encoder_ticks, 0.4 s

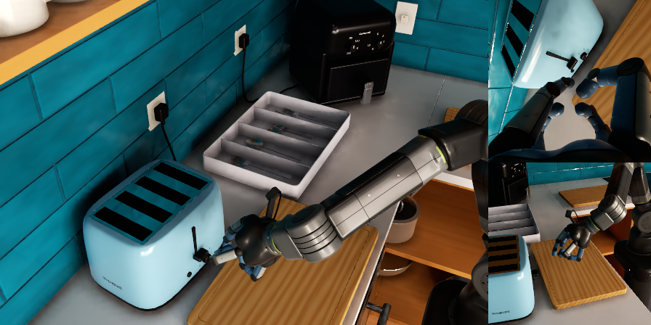R joints 17 18 65 104 108 -60 101, 546 227 161, 74 -19 -64, -58 29 -76, 7, tips 0 0 147, 23 0 109, 0 23 108, -23 0 108. Camera 199 868 929, 35 -71 -61, -90 -44 0
2237,2251,2784,3230,3274,1363,3194,7,0,0,147,23,0,109,0,23,108,-23,0,108

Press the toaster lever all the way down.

2301,2108,2851,3264,3424,1375,3144,7,0,0,147,23,0,109,0,23,108,-23,0,108
